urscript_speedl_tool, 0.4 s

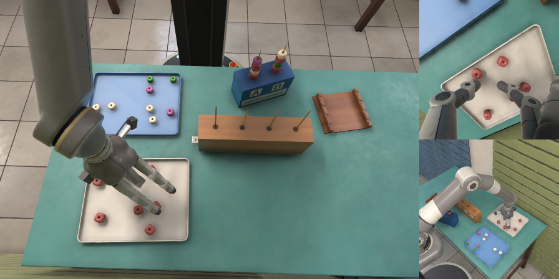R -207 654 163, 4 100 -3, 83 -5 -56, 34, tips 0 -30 176, 30 124 157, 0 27 178, -30 125 157. Base. Camera 1512, 1 93 37, 100 -1 0

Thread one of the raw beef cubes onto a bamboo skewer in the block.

speedl(in_tool([0.010, -0.023, -0.003, 0.00, -0.03, 0.71]), a=5)
rq_move(198)
set_thumb([0.000, 0.000, 0.000])
set_index([0.000, 0.000, 0.000])
set_middle([0.000, 0.000, 0.000])
set_ring([0.000, 0.000, 0.000])
set_base([0.000, 0.000, 0.000])
